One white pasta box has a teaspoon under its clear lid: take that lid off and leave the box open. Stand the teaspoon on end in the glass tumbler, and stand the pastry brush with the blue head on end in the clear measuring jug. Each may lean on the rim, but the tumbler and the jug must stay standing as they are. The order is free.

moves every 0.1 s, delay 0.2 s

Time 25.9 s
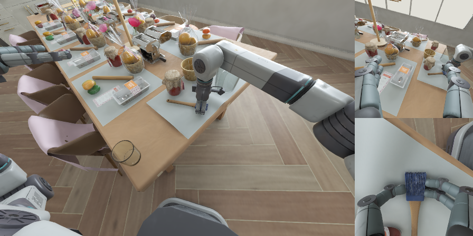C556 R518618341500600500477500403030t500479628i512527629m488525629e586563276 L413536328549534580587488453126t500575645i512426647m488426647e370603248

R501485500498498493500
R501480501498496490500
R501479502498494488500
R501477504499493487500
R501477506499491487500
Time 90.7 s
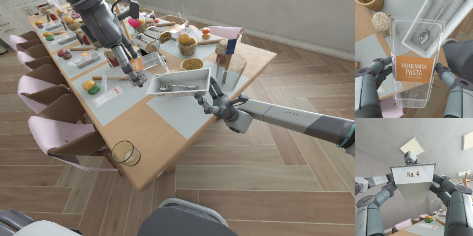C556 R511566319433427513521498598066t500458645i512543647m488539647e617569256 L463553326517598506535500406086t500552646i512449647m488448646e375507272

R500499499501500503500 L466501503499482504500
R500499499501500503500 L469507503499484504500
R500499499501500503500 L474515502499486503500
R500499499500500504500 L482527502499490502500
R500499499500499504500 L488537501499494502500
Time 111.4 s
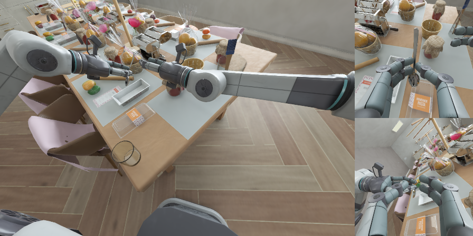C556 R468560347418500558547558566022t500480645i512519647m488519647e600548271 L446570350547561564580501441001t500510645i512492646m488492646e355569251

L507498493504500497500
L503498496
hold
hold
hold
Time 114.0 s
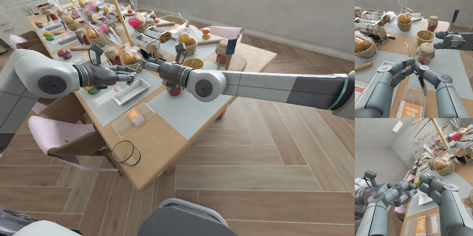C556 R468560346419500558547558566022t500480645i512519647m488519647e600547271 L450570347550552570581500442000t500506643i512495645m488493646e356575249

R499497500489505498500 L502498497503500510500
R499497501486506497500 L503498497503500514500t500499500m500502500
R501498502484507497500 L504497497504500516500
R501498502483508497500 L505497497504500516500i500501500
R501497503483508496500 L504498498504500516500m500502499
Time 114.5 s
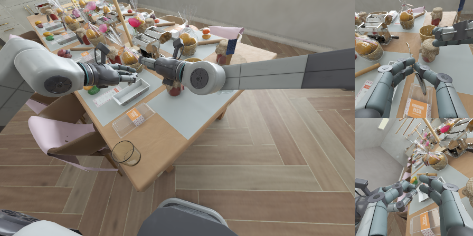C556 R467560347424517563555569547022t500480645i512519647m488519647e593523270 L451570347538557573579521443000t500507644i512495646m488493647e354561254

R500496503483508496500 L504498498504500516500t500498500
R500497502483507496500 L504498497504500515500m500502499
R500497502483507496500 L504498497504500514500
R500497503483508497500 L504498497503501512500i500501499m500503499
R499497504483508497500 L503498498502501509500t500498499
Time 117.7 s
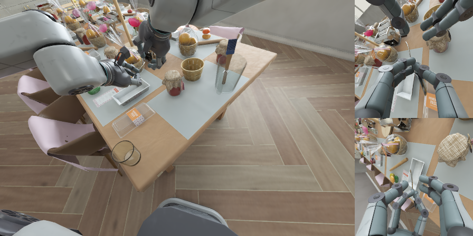C556 R467560353452574547569565469022t500480645i512519647m488519647e553487253 L453569346516560579565554446000t500507645i512496646m488494646e359526261

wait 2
R499500500499498501500
R497503503499494501500e510518519
R494507507498489503500
R493510511497486504500e520542536
R492512511497486504500e515545534
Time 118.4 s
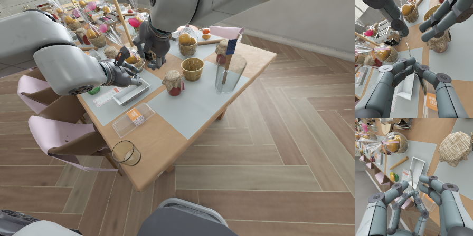C556 R466561354450574545570565471022t500480645i512519647m488519647e555489257 L453569346516560579565554446000t500507645i512496646m488494646e359526261

R492511509498489503500e507542528
R491509505499493502500
R492508504t500502500i500497500m500497500
R493506502500499501500t500505500i500495500m500495500e494516508
R496504501m500495500e498516508
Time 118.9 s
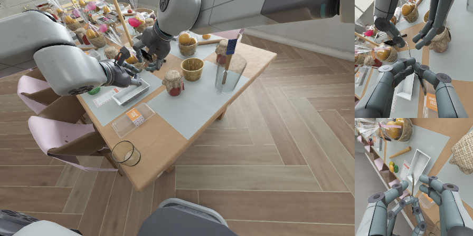C556 R461568359438573529571568483022t500480645i512519647m488519647e559509271 L453570346516560579565554446000t500507645i512496646m488494646e359526260

Rt500505500i500495500m500495500e499512506
R501499499t500504500i500495500m500495500
Rt500504500i500495500m500495500
Rt500504500i500495500m500495500
Rt500504500i500495500m500495500
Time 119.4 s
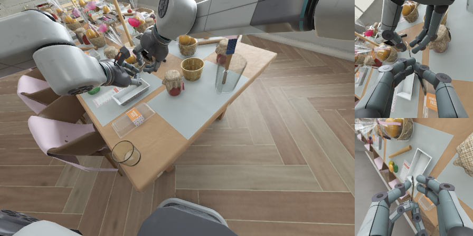C556 R459570360437572529571569483009t500486645i512512647m488512647e560512272 L453569346516560579565554446000t500507645i512496646m488494646e359526260

Rt500504500i500495500m500495500
Rt500501500i500498500m500498500
Rt500503498i500497498m500498498
Rt500506497i500495497m500496497
Rt500508496i500494497m500495497
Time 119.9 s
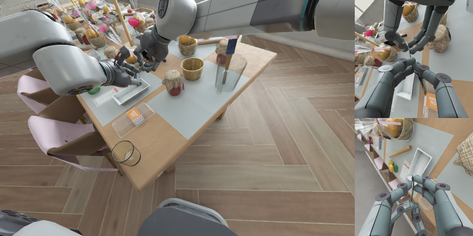C556 R459570360437572529571569484000t500490646i512507647m488506647e560512272 L453569346516560579565554446000t500507645i512496646m488494646e359526260

hold
R501498499
Lt500497499
hold
hold
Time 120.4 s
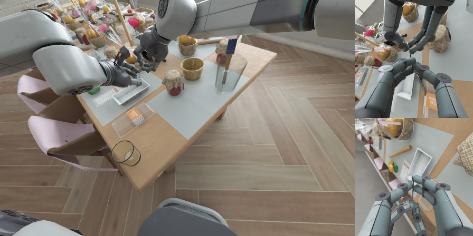C556 R459569360437572529571569483000t500491645i512506646m488506646e559512273 L453569346516560579565554446000t500507645i512496646m488494646e359526260

hold
hold
hold
hold
hold
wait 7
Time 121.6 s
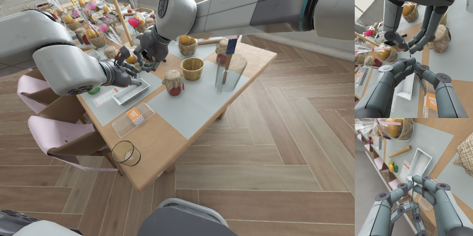C556 R459569360437572529571569483000t500491645i512506646m488506646e559512273 L453569346516560579565554446000t500507645i512496646m488494646e359526260

hold
hold
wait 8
Rt500508496i500493497m500495498 Lt500498499m500502499
Rt500509496 Lt500499500m500501500
Lt500501500i500499500m500499500
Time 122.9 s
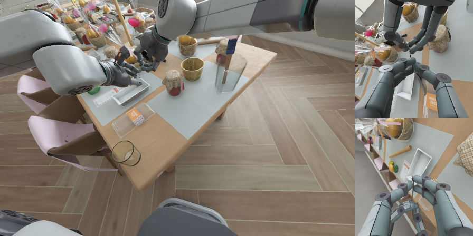C556 R459569360437572529571569483000t500491645i512506646m488506646e559512273 L453569346516560579565554446000t500507645i512496646m488494646e359526260

Lt500502500i500498500m500498500
Rm500494498 Lt500502500i500497500m500498500
Lt500503500i500496500m500497500
Lt500507500i500492501m500493500
Lt500512500i500486501m500488500
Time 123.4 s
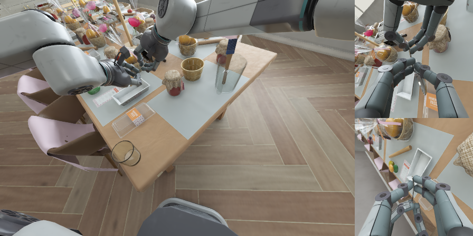C556 R459569360437572529571569483000t500492644i512506646m488506646e559512273 L453569346516560579565554446000t500509645i512494646m488492647e359526260

Lt500511500i500487501m500489500
Li500490500m500492500
Li500495500
Ri500493497m500492497
Lt500501500
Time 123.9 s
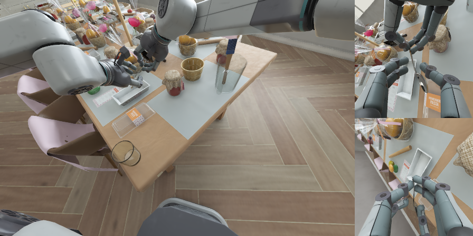C556 R459569360437572529571569484000t500493644i512506646m488507647e559512273 L453569346516560579565554446025t500522645i512479646m488479647e359526260

hold
hold
hold
hold
L501496497
L502492495
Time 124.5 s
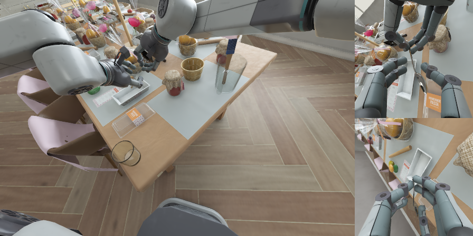C556 R459569360437572529571569484000t500492644i512506646m488506647e559512273 L453569346516560579565554446028t500523645i512478647m488478647e359526260

L504487492
L504483491
L499481492499500498500
R500498497 L491481495498499495500
R499498495502499500500 L480483500497498491500
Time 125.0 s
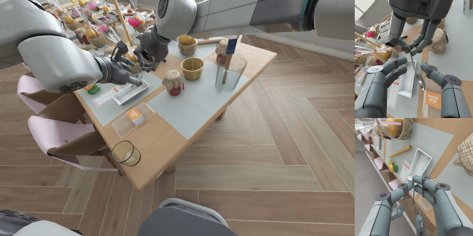C556 R459569360437572529571569484000t500492644i512506646m488506647e559512273 L454563343516560578566553446028t500523645i512478647m488478647e358526259

R498498491504497500500t500507497m500491496 L471487505497497489500
R497498484507495500500 L463490510496497487500e495581493
R495497478510493500500 L460492512496497486500
R494495472513490500500 L458493513495496486500
R493495468514489500500 L458492513495496486500
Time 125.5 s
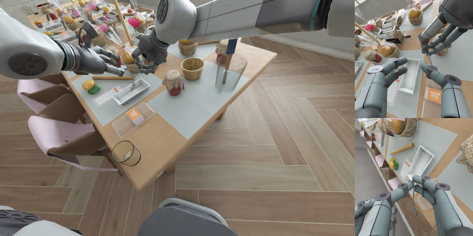C556 R457569354435569532572569495000t500492644i512506646m488506647e564509271 L438557347526561575577534446028t500523645i512478647m488478647e355563254

R492495468514489500500 L459491513496497486500
R491496468514489500500 L460492512496497486500
R491497468514488500500 L463493511496497488500
R492497468514488500500 L470494509497497490500
R492496468515488501500 L480495506498498493500
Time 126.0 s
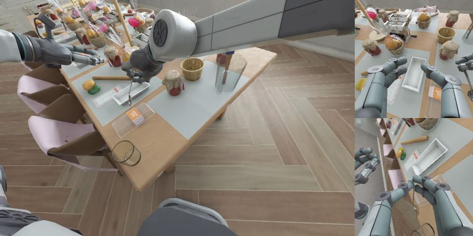C556 R453568339429561535570567525000t500492644i512506646m488506647e571507269 L418554353537559572585510449028t500523645i512478647m488478647e358579251

R492495467515489501500 L489496503499498496500
R492496468515489500500 L495496500
R491496467515488500500 L499497499
R491497467515488500500 L501499499500500500500
R492497468514489500500 L501499499
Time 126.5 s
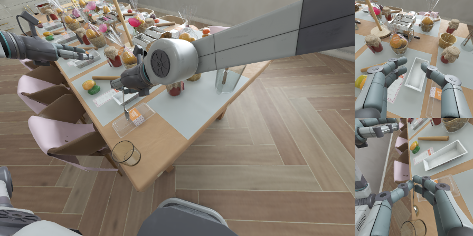C556 R447566321421550534560554559000t500492644i512506646m488506647e578507268 L410553356540557572587500451028t500523645i512478647m488478647e359583251

R491496468514489500500
R491496468515488500500
R492496468515488500500
R492496468514489500500
R491496467515489501500
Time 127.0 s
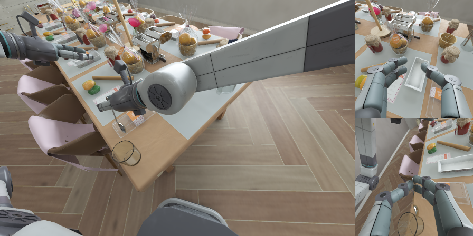C556 R443565306415543530546537581000t500492644i512506646m488506647e579506267 L410553356540557571587500451028t500523645i512478647m488478647e359582251

R491496468515488501500
R492496472513490500500
R494497477510492500500
R496498482507494500500
R498498489504496500500
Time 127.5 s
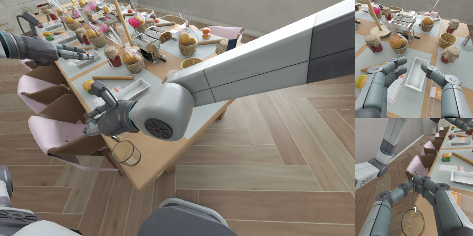C556 R438563290409535522528513595000t500492644i512506646m488506647e577504266 L410553356540557571587500451028t500523645i512478647m488478647e359582251

hold
R500498498501500500500
hold
hold
hold
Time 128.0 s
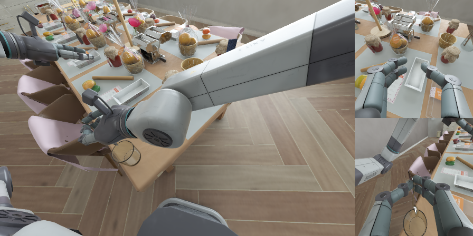C556 R437563287408534521525508597000t500492644i512506646m488506647e576504266 L410553356540557571587500451028t500523645i512478647m488478647e359582251

hold
Ri500494498m500491495
hold
hold
R502501498
R503505497500500501500
